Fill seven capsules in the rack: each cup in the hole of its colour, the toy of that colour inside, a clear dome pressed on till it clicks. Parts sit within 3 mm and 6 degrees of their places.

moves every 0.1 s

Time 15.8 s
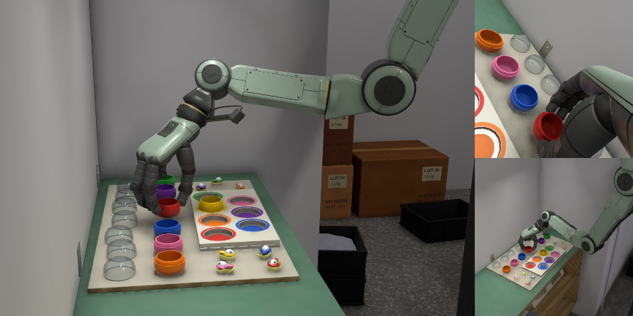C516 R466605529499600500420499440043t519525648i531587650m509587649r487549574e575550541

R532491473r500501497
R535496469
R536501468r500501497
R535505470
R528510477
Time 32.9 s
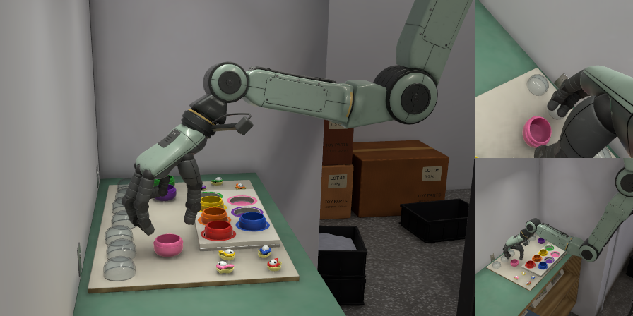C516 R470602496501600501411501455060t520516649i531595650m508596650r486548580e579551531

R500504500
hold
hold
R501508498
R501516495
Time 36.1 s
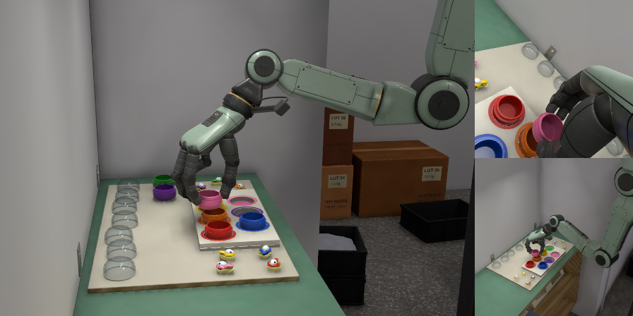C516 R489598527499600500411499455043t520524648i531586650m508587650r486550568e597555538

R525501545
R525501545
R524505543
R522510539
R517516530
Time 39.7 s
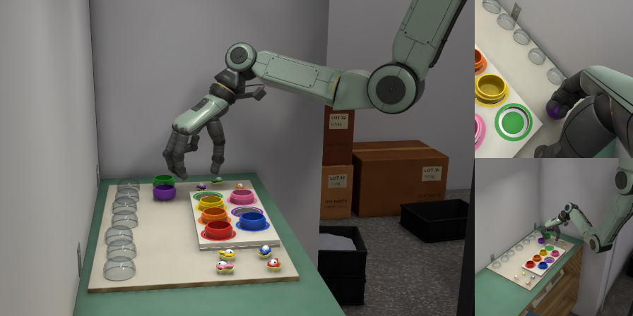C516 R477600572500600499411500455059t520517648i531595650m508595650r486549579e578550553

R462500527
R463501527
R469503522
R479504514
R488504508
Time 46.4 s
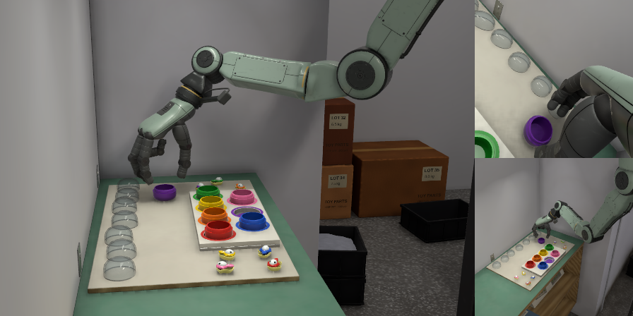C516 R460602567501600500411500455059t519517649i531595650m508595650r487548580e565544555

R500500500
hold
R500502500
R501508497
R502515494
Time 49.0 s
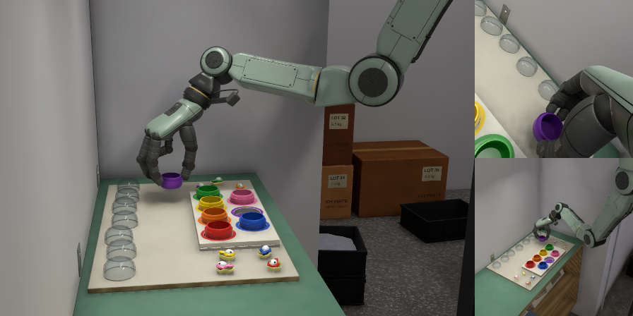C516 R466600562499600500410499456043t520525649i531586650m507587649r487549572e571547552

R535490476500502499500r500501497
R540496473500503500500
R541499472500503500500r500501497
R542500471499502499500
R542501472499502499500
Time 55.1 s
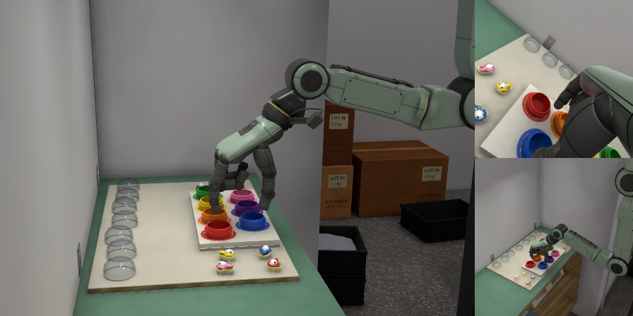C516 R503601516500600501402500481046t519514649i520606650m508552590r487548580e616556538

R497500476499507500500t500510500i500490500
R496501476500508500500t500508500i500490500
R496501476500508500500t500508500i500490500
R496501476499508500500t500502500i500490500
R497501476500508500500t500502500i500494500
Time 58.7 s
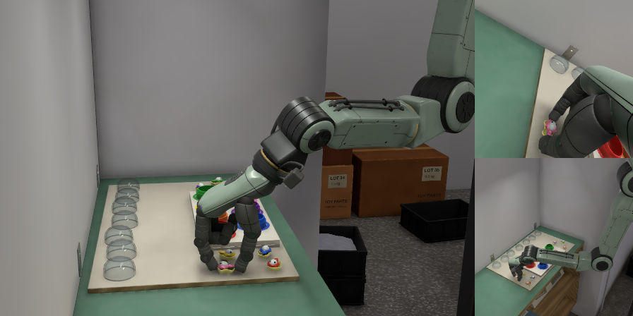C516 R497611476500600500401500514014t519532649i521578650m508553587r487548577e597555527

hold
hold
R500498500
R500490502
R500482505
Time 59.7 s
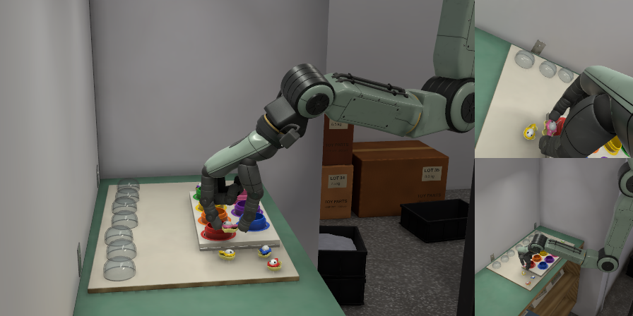C516 R498600492499600500403500523014t519532648i521578650m508552586r487548576e602556533

R505499550500509499500
R504500550501510500500
R504500551501510501500
R505501551501510500500
R505500551501510500500
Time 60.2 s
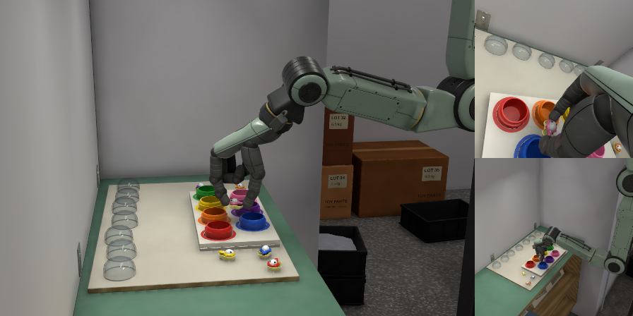C516 R501600523500600499409501542014t519532648i521578650m508552586r487548576e611556538

R505500551501510500500
R505501551501509500500
R505503549501508500500
R504504545501506500500
R503507535502504500500
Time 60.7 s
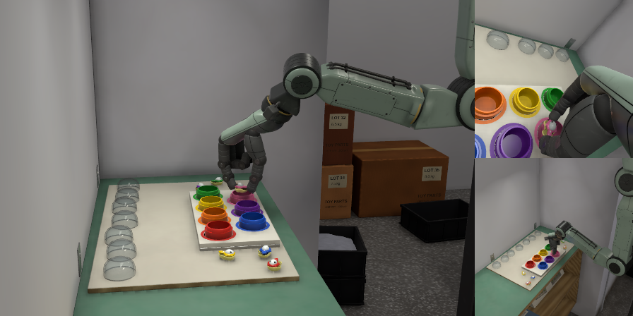C516 R503601548500600499416501554014t519532648i521578650m508552586r487548576e616556537

R502509522
R501508510
R500505502
R500502500
R500501500
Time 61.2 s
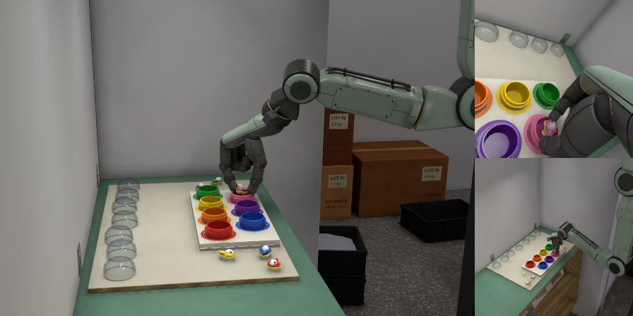C516 R503604554500600500417500555014t519532648i521578650m508552586r487548576e616556537

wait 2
Rt501501500i500499500
Rt500501500i500501500
Rt500499500
Ri500501500
Rt500498500i500502500
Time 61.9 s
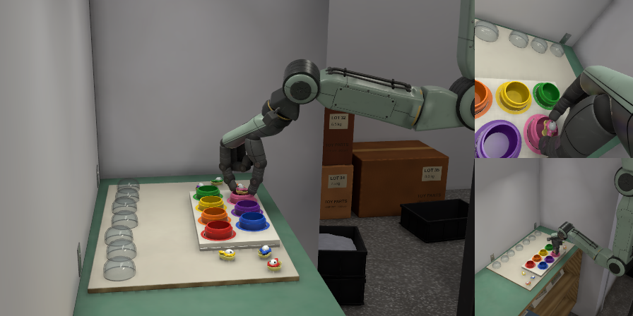C516 R503604554500600500417500555015t519531648i521578650m508552586r487548576e617556537

Rt500498500
Rt500497500i499503500
Ri499503500
R500499500t500499500i499503500
R500497500t500501500
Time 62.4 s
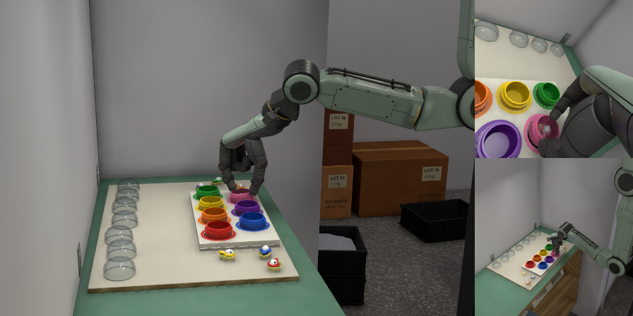C516 R503604554500600500417500555020t519528648i520581650m508552586r487548576e617556537

R500497500t500502500
R500498500i500501500m500500502r500500502
Rm500500503r500500503
hold
Rr500500502
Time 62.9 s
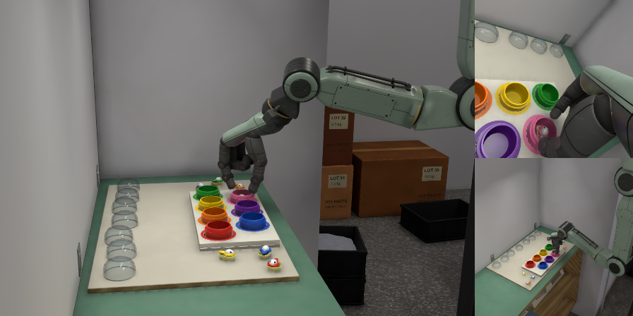C516 R503603554500600500417500555019t519530648i520583650m508552588r487548578e616556537

R498499504t500498500i499501500m500501501
R496497512500499500500
R493496524500496500500
R488497535500493500500
R485498543500490500500
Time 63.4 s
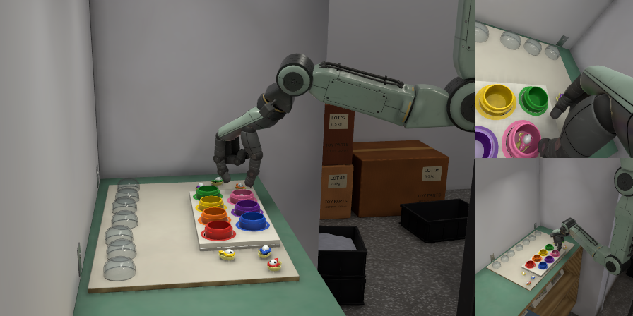C516 R500602564500600500413500550022t519528648i520585650m508553589r487548580e612556537

R485499547500488500500
R485499548500488501500
R486500546500488501500
R488500540501490500500
R490500531501495500500
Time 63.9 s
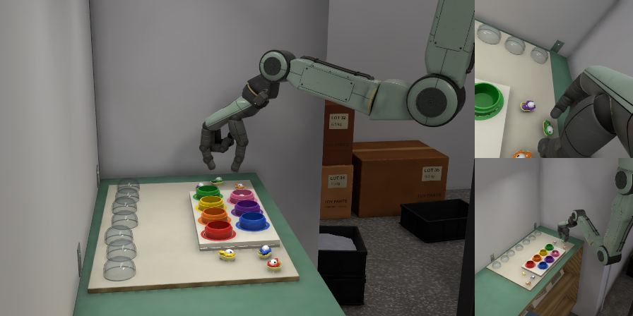C516 R492602587500600499405500531022t519528648i520585650m508553589r487548580e597555544

R494500519501498500500
R498500507
hold
R501500499
hold
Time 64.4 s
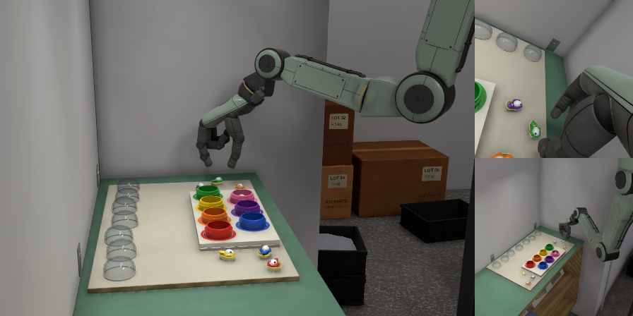C516 R490602593500600500404500528022t519528648i520585650m508553589r487548580e594554547

R499500500500496501500
R498500501500489501500
R498500501500485500500
R498500501500483500500
R498500501500482500500
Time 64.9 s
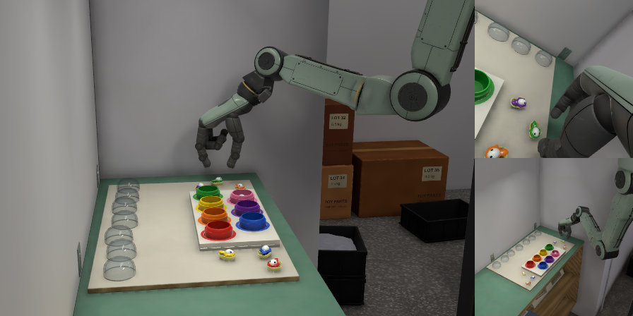C516 R489602594500600500400499507022t519528648i520585650m508553589r487548580e592553549

R499499501499483500500
R499500501499483500500
R499500501500483500500
R498500501500483500500
R498500500500483499500
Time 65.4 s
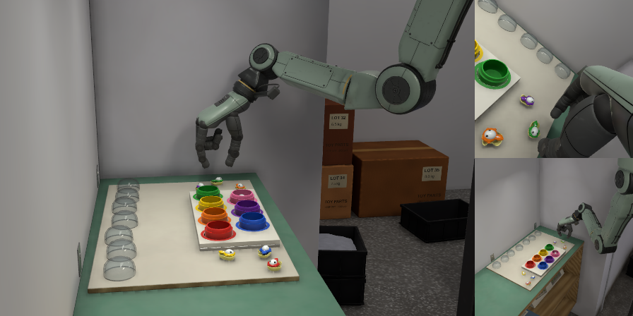C516 R488602594499600500404499474022t519528648i520585650m508553589r487548580e585551556

R498499501500483499500
R498500501499483500500
R499500501499487500500
hold
R500499500500499500500
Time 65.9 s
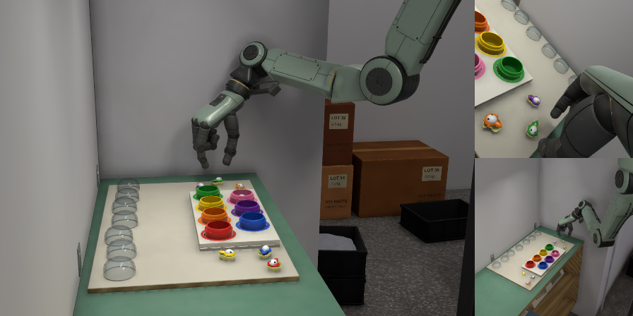C516 R488602595500600500413500450022t519528648i520585650m508553589r487548580e579548561

hold
hold
R500511495
R501521490
R501522492
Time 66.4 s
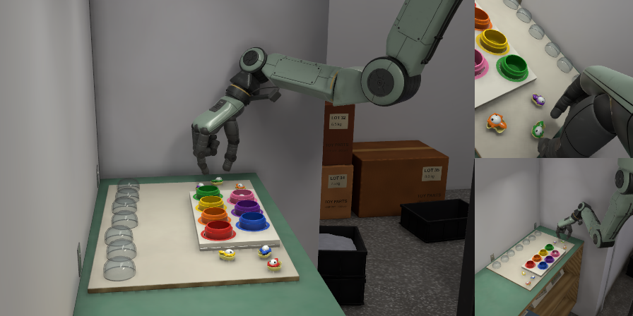C516 R488607593500600500413500450022t519528648i520585650m508553589r487548580e580549560

R501518497
R501511499
hold
R500500500
hold
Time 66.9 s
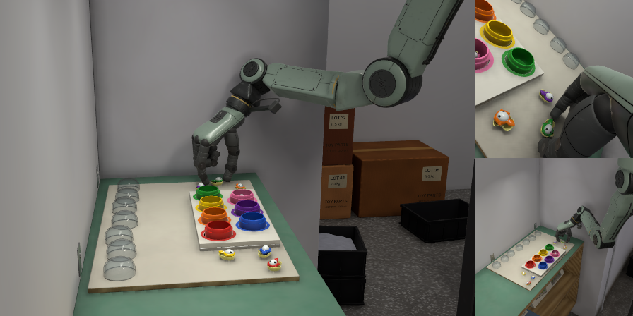C516 R488612592500600500413500450022t519528648i520585650m508553589r487548580e580549560

Rt500501500i500498500
Rt501505500i501494500
hold
Rt500504500i501494500
Rt500503500i501495500
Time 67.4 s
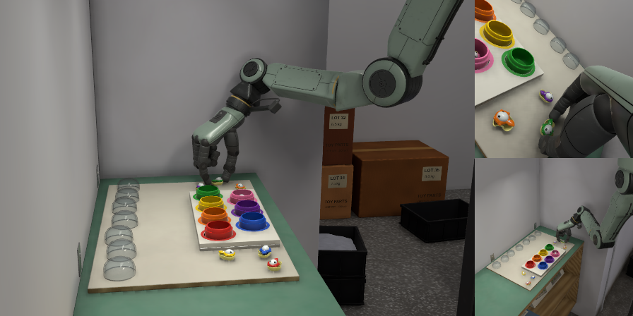C516 R488612592500600500413500450015t520532648i521579650m508553589r487548580e580549560

Rt500503500i500499500
Rt500501500i500497499m500500499r500500499
Rm500500498r500500498
R500498500t500503499i500496499m500500497r500500497
R500491499m500500497
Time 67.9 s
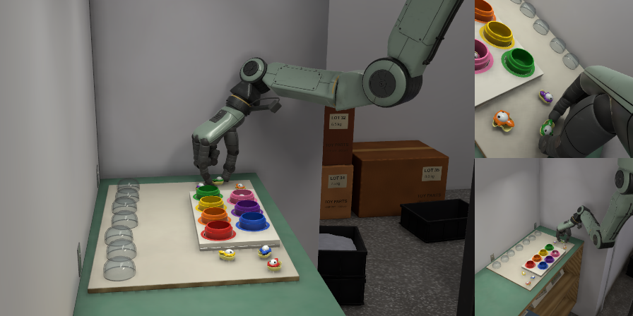C516 R488611592500600500413500450014t520532649i521577650m508553587r487548578e580549560

R500483496500502500500
R499478488500507500500
R498478480500512500500r500501499
R497484472500515499500
R496491468500516500500
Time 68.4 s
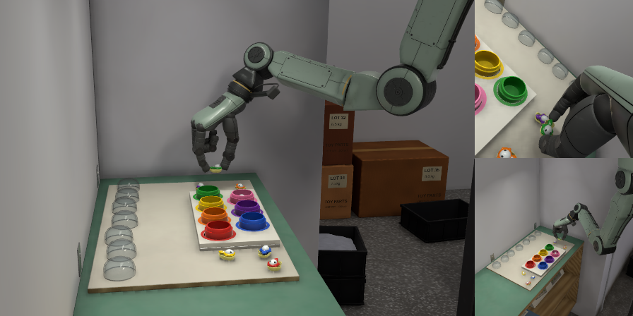C516 R487601582500600500405500468013t520533648i521577650m508553586r487549576e586552553

R496496467500516500500
R497499466500516500500
R497501466500515501500
R497504467500514501500
R497507473500509500500
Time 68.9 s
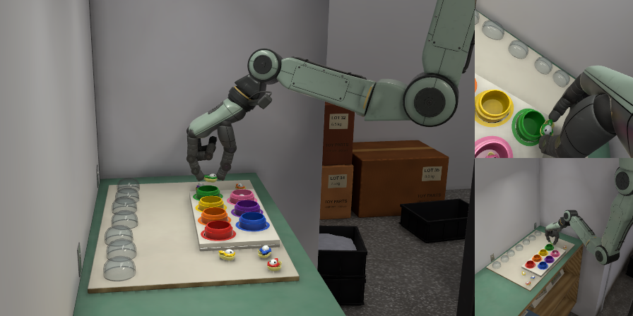C516 R486601565500600500400500495013t520533648i521577650m508553586r487549576e596555542

R498510481
R498508491
R500505498
hold
hold
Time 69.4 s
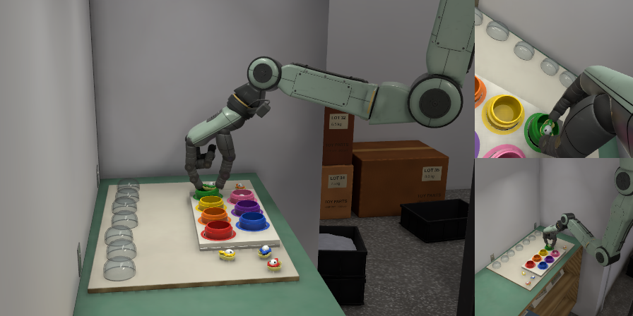C516 R485604560500600500400500497013t520532648i521577650m508553586r487549576e597555541

hold
hold
Rt500501500i500499500
Rt500501500i500501500
Rt500499500
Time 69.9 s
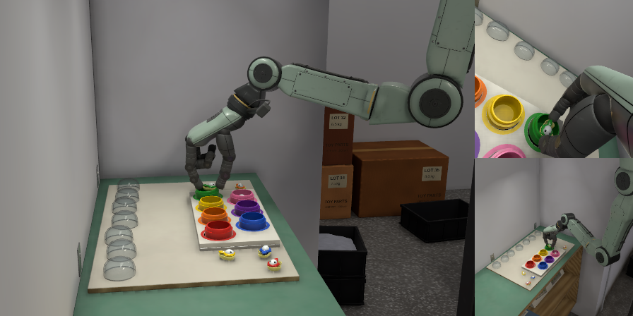C516 R485604560500600500400500497014t520532649i521577650m508553586r487549576e597555541

Ri500501500
Rt500499500i500502500
Rt500498500
Rt500497500i499504500
Ri499505500
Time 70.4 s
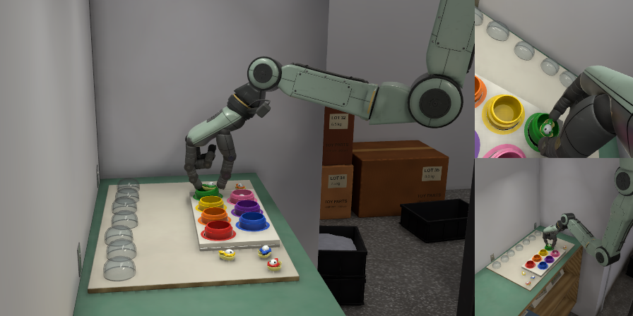C516 R485604560500600500400500497018t519529649i521579650m508553586r487549576e597555541

Rt500499500
Rt500501500
R500499500
R500497500
R500497500
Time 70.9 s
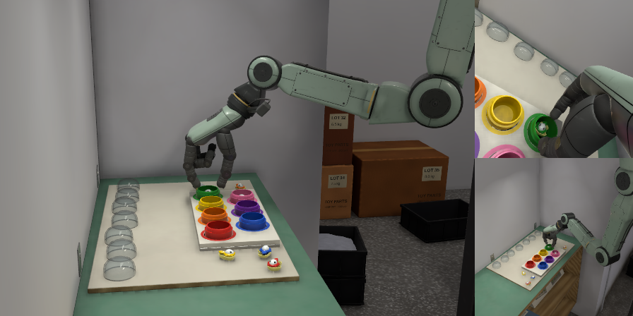C516 R485603560500600500400500497019t519529649i520582650m508553586r487549576e597555541

Rm500500502r500499502
Rr500499503
Rm500500503
Rr500500502
R499499504500503500500t500499500i500501500m500500502
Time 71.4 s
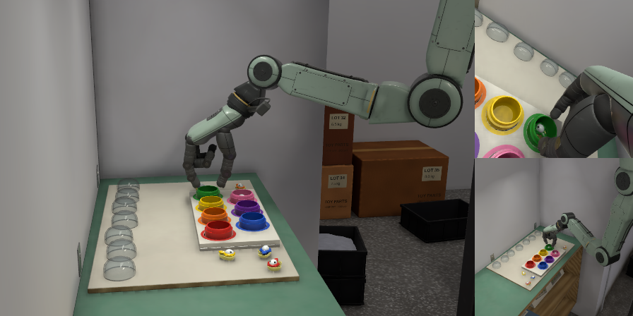C516 R485603560500600500400500498019t519529649i520583650m508553588r487548579e597555541

R499499509500508500500
R499499512500513500500
R499499511500516500500t500499500
R499499510500517501500
R499499510500518501500
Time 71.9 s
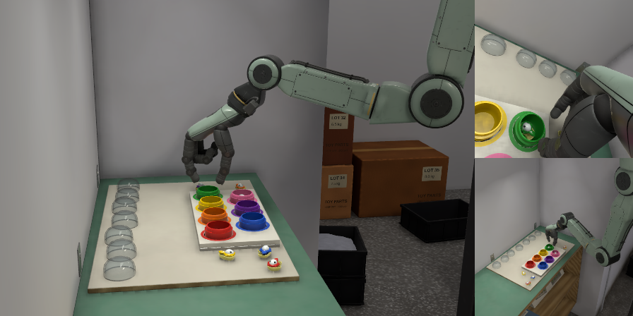C516 R484603565500600499402500522021t519528649i520584650m508553589r487548579e597555541

R499500510500518500500
R499499510501517500500
R499499510501517500500
R499499510500517500500
R499500510500517499500
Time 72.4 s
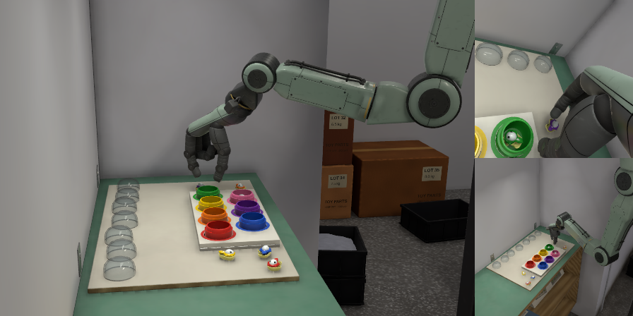C516 R484602572499600499417500556021t519528649i520584650m508553589r487548579e596555540

R499500509501518499500
R499499509501518500500
R499499510500517500500
R499499511500516500500
R499499513501514500500
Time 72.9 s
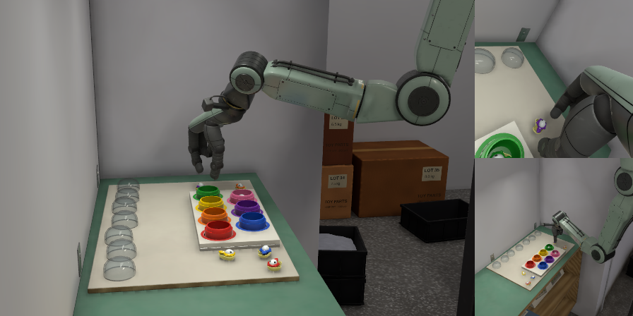C516 R483602578499600500440500580021t519528649i520584650m508553589r487548579e590554541

R499500510501510499500
R499500505
hold
R501500500500500500500
hold
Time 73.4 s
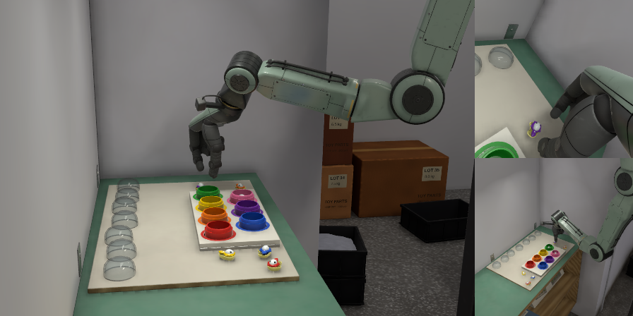C516 R483602580500600500445500584021t519528649i520584650m508553589r487548579e588553541

R497505499
R492515497
R491521497
R495521499
R499514500
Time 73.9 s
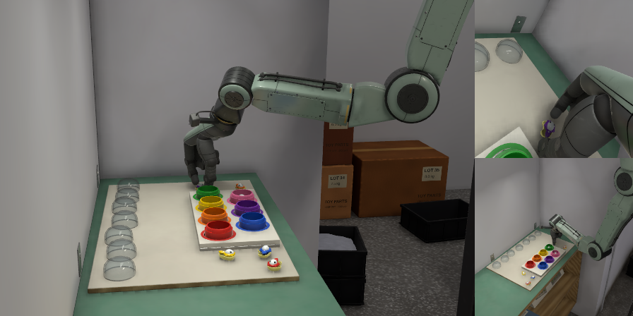C516 R480611579500600500445500584021t519528649i520584650m508553589r487548579e585553541

hold
R501501500
R500500500
hold
Rt500503500i500497500
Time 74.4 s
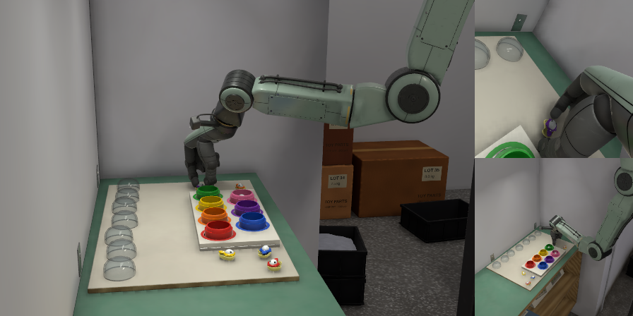C516 R480612579500600500445500584021t519528649i520584650m508553589r487548579e585553541

Rt500505500i500496500
Ri500496500
R499500499t500504500i500496500
Rt500504500i500496500
R500500500t500501500i500499500
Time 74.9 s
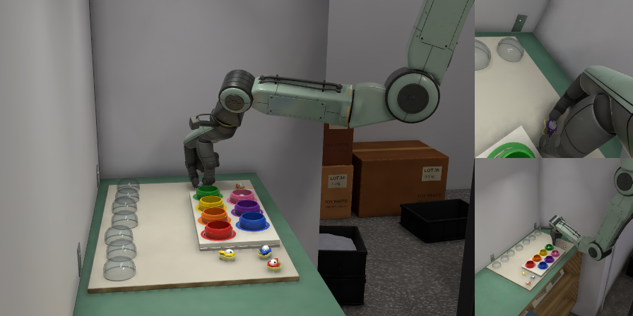C516 R480611579500600500445500584013t519534649i520579650m508553589r487548579e585553541

Rt500501499i500498499m500500499r500500499
Rm500500497r500500498
Rt500503500i500497500r500500497
Rm500500497
hold
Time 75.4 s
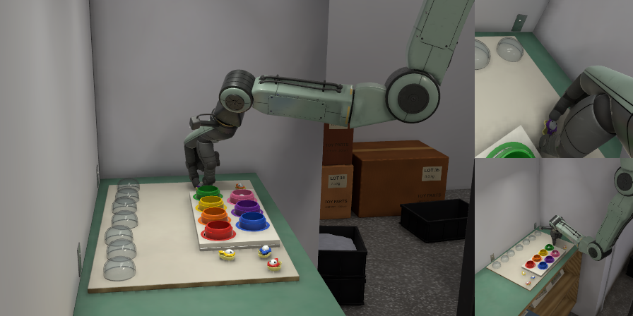C516 R480612579500600500445500584013t519533649i520579650m508553586r487548577e585553541

Rr500501499
R500495499
R501487498
R504481493
R508479486
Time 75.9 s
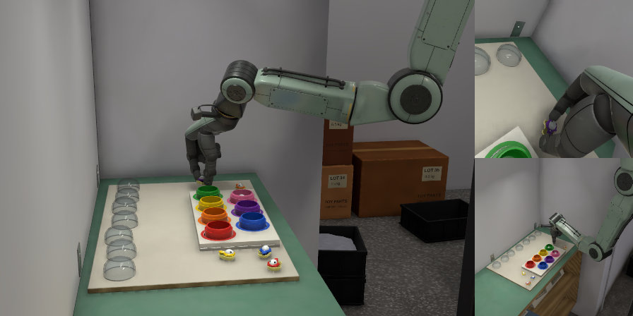C516 R481605577500600500445500584013t519534649i520579650m508553585r487549576e586553541

R514481477
R519487469500501500500
R522493463
R524497460499501499500
R524500459499501499500
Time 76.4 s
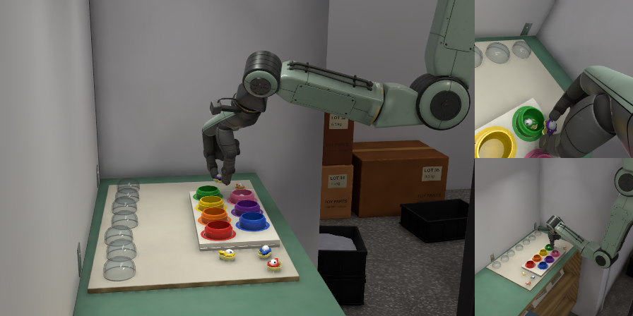C516 R493600558499600500446499584013t519534649i520579650m508553585r487549576e597555537

R524501459
R524502460499501499500
R523504462
R518507468
R512510478
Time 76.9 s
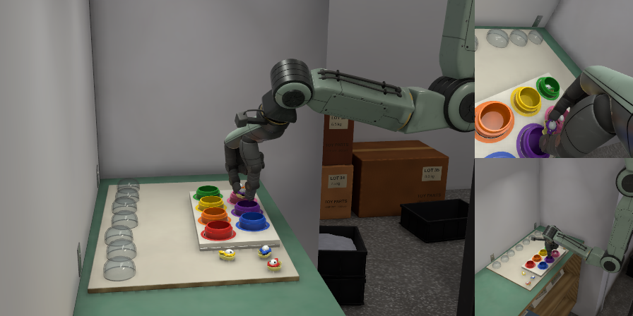C516 R505602538499600500447499585013t519534649i520579650m508553585r487549576e607556536

R507509488
R503507496
R501504499
hold
hold
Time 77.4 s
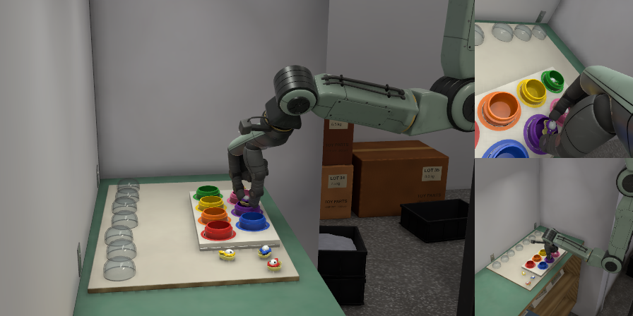C516 R506604536500600500447500585013t519534649i520579651m508553585r487549576e608556537

Rt500502499
Rt500501500i500499500
Rt500499500i500501500
hold
Rt500498500i500501500
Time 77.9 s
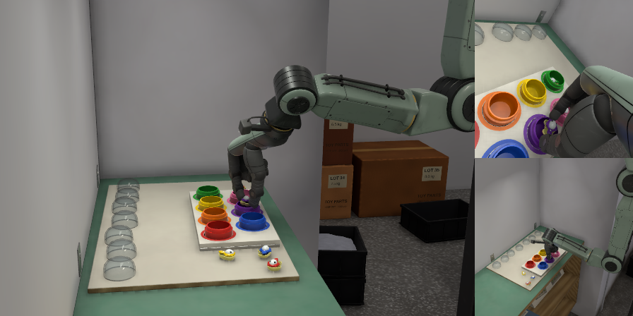C516 R506604536500600500447500585014t519534649i520580651m508553585r487549576e608556537

Rt500498500i500501500
Rt500495500i499503500
Rt500494500i499505499
Rt500493500
Ri500502500
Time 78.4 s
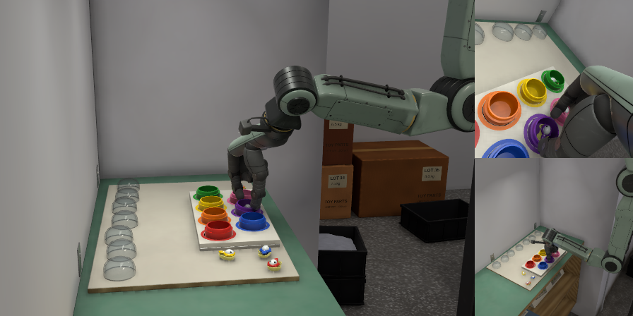C516 R506604536500600500447500585023t519527649i520585650m508553585r487549576e608556537

Rt500499500
R500498500t500502500i500499500m500500501r500500501
R500496500t500503500i500498500m500500503r500499503
Rr500499503
R499499500i500498500m500500503
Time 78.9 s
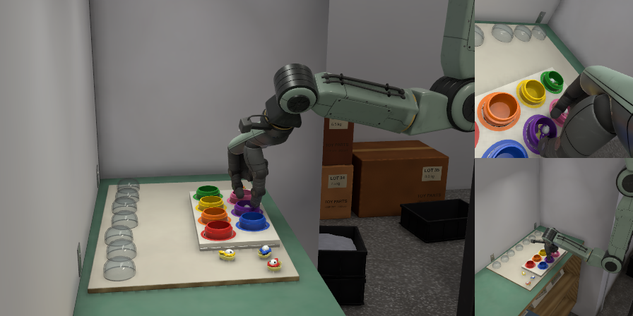C516 R506603536500600500447500585021t519529649i520584650m508552588r487548578e608556537

Rr500500501
Rr500500501
R501499502
R501497510
R500496521500501500500
